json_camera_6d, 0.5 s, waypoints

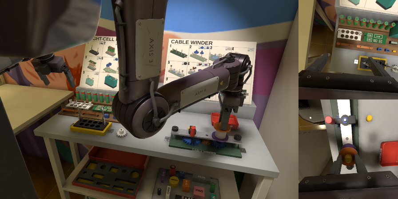R 260 83 643, -1 90 43, 24 -41 88, 34. L -382 -70 775, 6 70 71, 98 8 -17, 110. Base. Camera 457, 1 -90 -43
{"right": {"position": [0.260, 0.083, 0.643], "rotation": [-0.972, -0.110, 0.210, 0.237, -0.414, 0.879], "gripper": 0.034}, "left": {"position": [-0.382, -0.070, 0.775], "rotation": [0.176, -0.705, 0.687, 0.983, 0.085, -0.165], "gripper": 0.110}, "base": [0.000, 0.000, 0.000]}

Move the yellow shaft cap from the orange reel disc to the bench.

{"right": {"position": [0.260, 0.082, 0.644], "rotation": [-0.972, -0.110, 0.210, 0.237, -0.414, 0.879], "gripper": 0.000}, "left": {"position": [-0.382, -0.070, 0.775], "rotation": [0.176, -0.705, 0.687, 0.983, 0.085, -0.165], "gripper": 0.110}, "base": [0.000, 0.000, 0.000]}
